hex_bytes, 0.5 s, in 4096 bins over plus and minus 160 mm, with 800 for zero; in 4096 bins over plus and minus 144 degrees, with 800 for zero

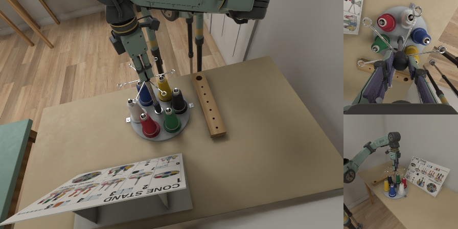R -141 375 376, 0 100 0, -52 0 85, 28. Base. Camera 646, -11 87 49, 99 13 0

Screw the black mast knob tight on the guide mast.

800800800800800800AAF800800800
